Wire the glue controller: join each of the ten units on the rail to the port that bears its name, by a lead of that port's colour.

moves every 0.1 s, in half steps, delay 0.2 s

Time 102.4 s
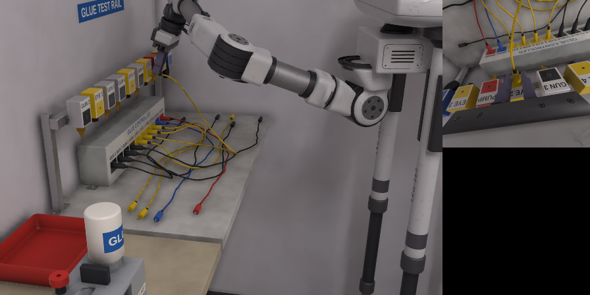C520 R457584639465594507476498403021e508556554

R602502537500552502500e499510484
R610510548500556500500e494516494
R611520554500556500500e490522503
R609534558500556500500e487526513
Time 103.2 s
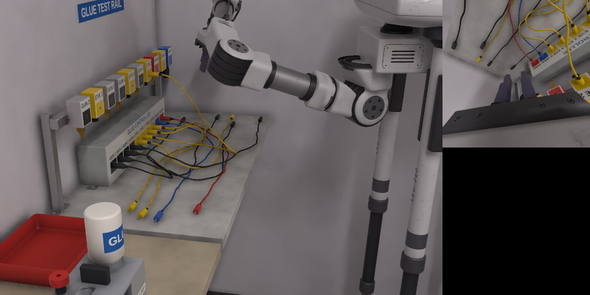C520 R495591656476593527421497439021e506563554

R589574555500546498500e484540543
R585580555500544498500
R581582554502544500500
R577586554502544500500
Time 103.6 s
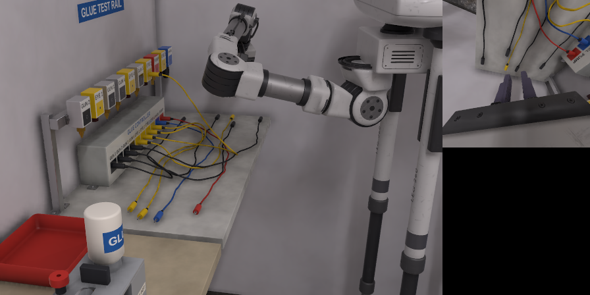C520 R513606667486593534405498468021e502572563

R573586554502544500500e493550558
R563580551500542500500e495546554
R552570549502538500500e499542552
R534552542502532500500
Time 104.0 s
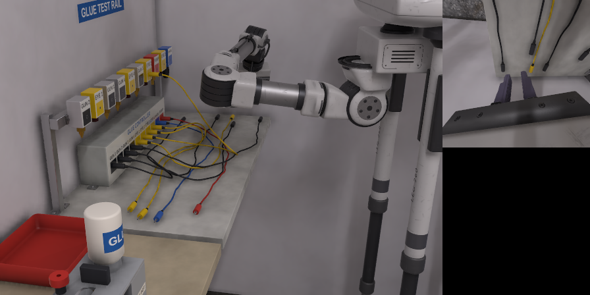C520 R530625680499593537400498502021e500582574

R520536533502526500500
R511518523500516500500
R505506514
R502498506
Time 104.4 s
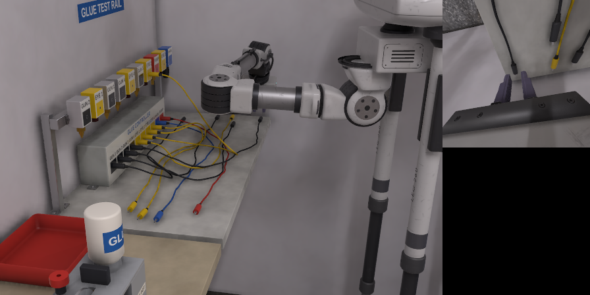C520 R536633687506593537402498521021e500588581

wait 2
R500500500
hold
R500508500
R502524500
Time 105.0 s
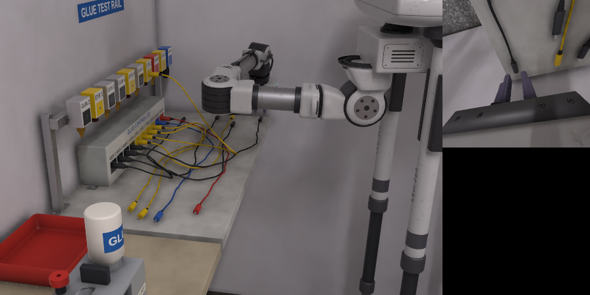C520 R536633688506593537402498521021e501588582

R502536500
R500538500
R500528500
R500518500e500502500
